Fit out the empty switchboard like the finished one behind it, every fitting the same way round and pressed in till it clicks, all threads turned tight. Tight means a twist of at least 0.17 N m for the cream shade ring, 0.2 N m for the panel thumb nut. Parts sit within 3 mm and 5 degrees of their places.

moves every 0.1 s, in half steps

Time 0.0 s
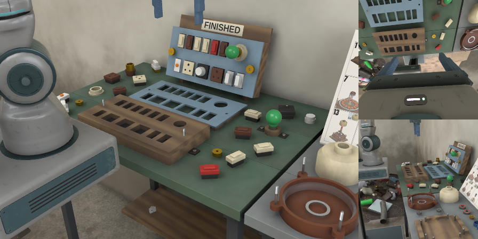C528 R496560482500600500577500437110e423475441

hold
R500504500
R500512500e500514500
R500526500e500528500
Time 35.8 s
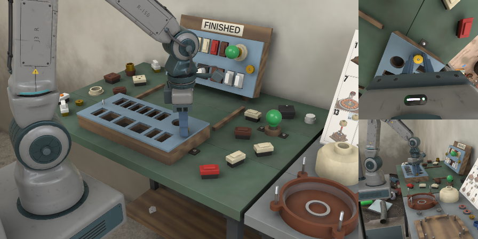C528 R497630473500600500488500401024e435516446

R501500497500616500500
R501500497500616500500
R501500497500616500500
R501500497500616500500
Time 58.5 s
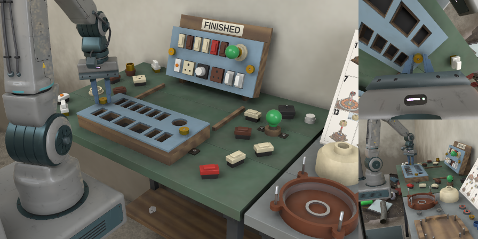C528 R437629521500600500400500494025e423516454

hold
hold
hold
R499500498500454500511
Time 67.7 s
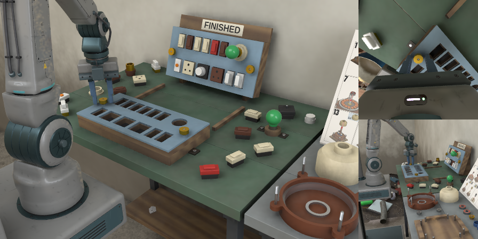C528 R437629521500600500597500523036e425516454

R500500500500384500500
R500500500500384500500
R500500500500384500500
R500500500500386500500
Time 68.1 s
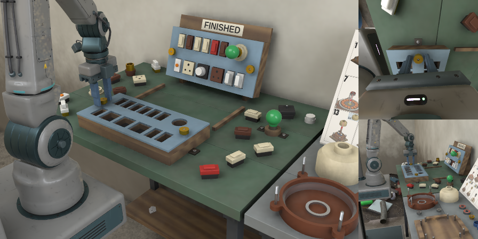C528 R437629521500600500548500588036e425516454

R500500500500386500500
R500500500500384500500
R500500500500384500500
R500500500500384500500
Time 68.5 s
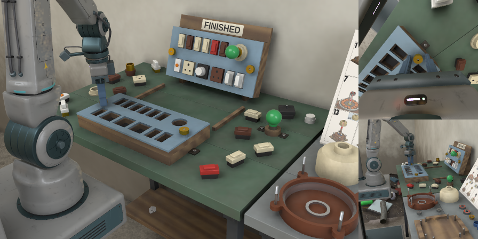C528 R437630521500600500467500594036e425516454

R500498500500384500500
R500500500500384500500
R500500500500392500500
R499500498500432500500
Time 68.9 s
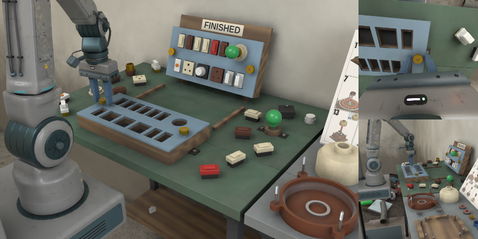C528 R437629521500600499410500543036e426516454

R499500498500474500500
R500500500
hold
R500500500501508502477
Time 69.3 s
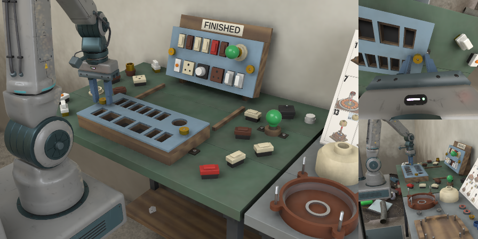C528 R437630521500600499408500539033e426516454

R500500500500548500500
R498498501500590500500
R498498501500610500500
R500498500500614500500
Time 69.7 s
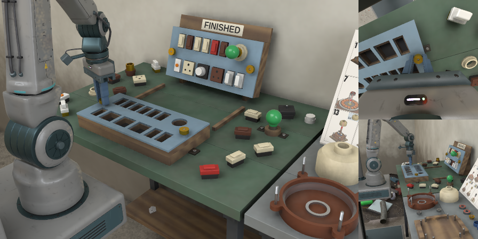C528 R437630521500600499449500586023e425516454

R500498500500616500500
R500498500500616500500
R500498500500616500500
R500498500500616500500
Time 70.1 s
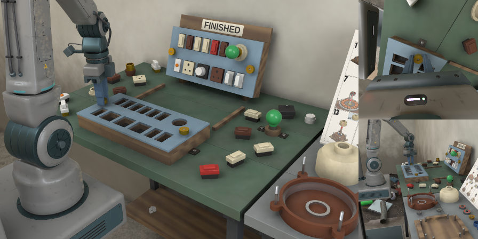C528 R437630521500600500530500595023e425516454

R500498500500616500500
R500498500500616500500
R500498500500616500500
R500498500500616500500
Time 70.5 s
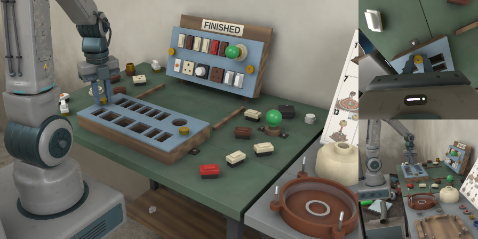C528 R437630521500600500591500541023e425516454

R500498500500616500500
R499498498500614500500
R499498498500614500500
R499498498500616500500
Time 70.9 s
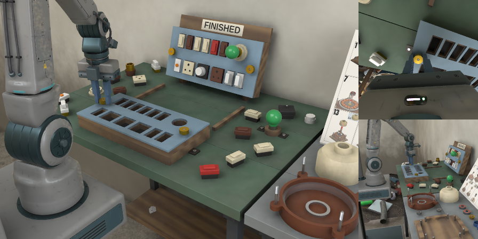C528 R437630521500600500592500460023e424516454

R499498498500616500500
R499498498500616500500
R499498498500616500500
R499498498500616500500
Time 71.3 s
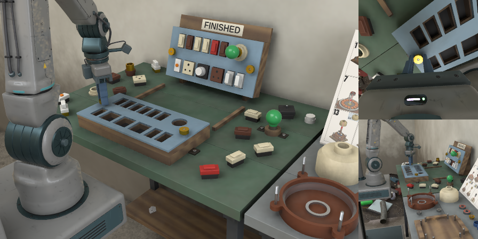C528 R438630521500600500531500405023e424516454

R499498498500614500500
R497498499500614500500
R497498499500616500500
R497498499500616500500
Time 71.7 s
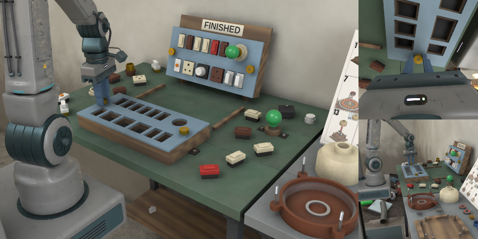C528 R438630521500600500451500413023e424516454

R497498499500616500500
R497498499500616500500
R498498501500614500500
R498498501500608500500
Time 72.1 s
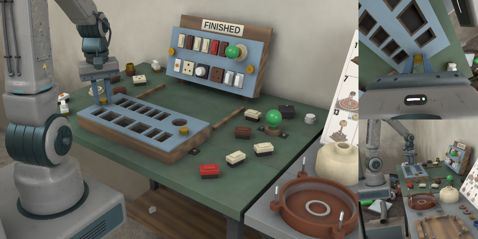C528 R437630521500600499403500478023e423516454

R498498501500570500500
hold
hold
hold
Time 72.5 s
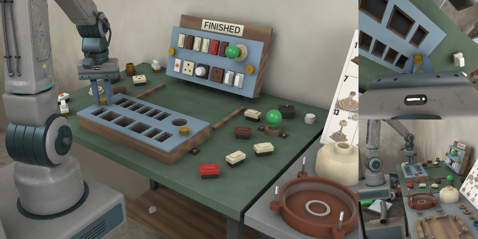C528 R437630521500600499400500499023e423516455

R498498501500454500512
R498500501500408500500
R500500500500384500500
R502500499500384500500
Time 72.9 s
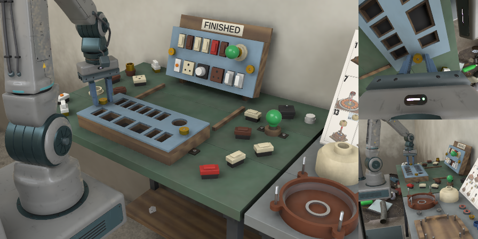C528 R437630521500600499420500440035e424516455

R502500499501384502500
R500500500501384502500
R500500500500384500500
R500500500500384500500
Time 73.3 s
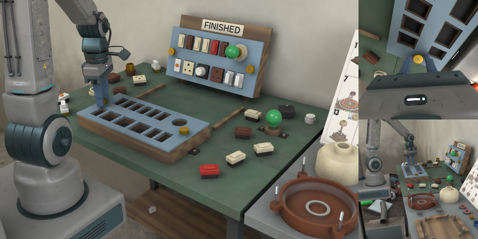C528 R437630521500600500492500400035e424516454

R500500500500384500500
R502500499500386500500
R500500500500386500500
R500500500500384500500
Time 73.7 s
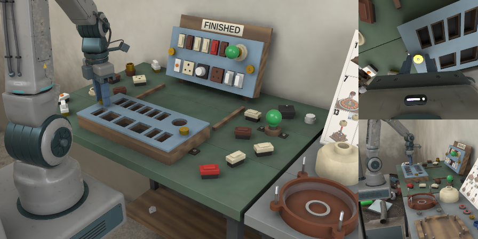C528 R437630521500600500568500427035e424516454

R501500502500384500500
R500500500500384500500
R500498500500384500500
R500498500500384500500
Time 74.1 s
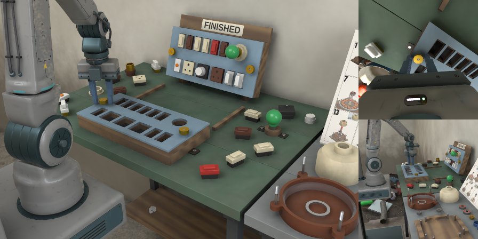C528 R437630521500600500600500503035e425516454

R500500500500386500500
R500500500500386500500
R500500500500384500500
R500500500500384500500
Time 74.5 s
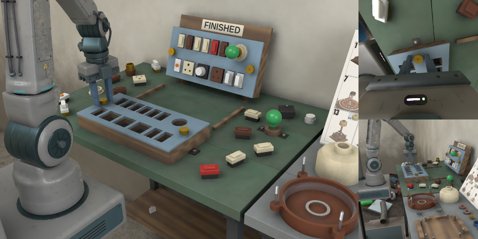C528 R437630521500600499565500576035e425516454

R500500500500384500500
R500500500500384500500
R500500500500384500500
R500500500501386502500
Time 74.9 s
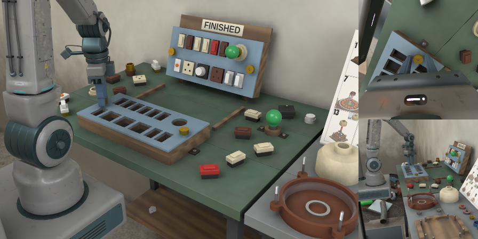C528 R437630521500600499487501599035e425516454

R500500500501386502500
R499500498500384500500
R499500498500384500500
R500498500500392500500
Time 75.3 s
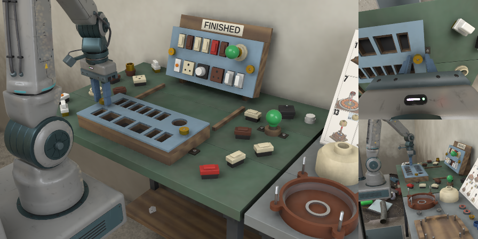C528 R437630521500600499418500557035e426516454

R502498499502432499500
R500500500502474499500
R500500500500496500500
hold
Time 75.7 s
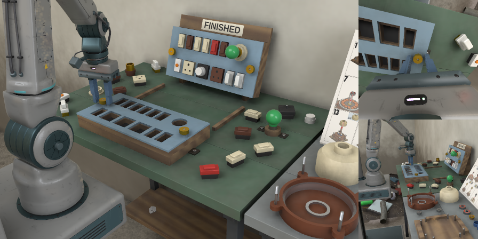C528 R437630521500600500408500539035e426516454

hold
R500500500500546500477
R500500500500592500500
R500500500500614500500
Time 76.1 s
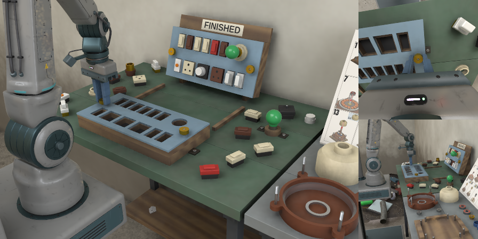C528 R437630521500600500432500573023e426516454

R498500501500616500500
R498500501500616500500
R500500500500616500500
R500500500500616500500
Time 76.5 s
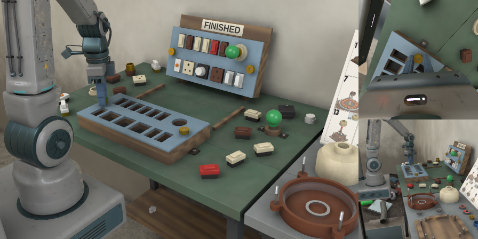C528 R437630521500600500509500600023e425516454

R500500500500616500500
R500500500500616500500
R500500500500614500500
R500500500500614500500
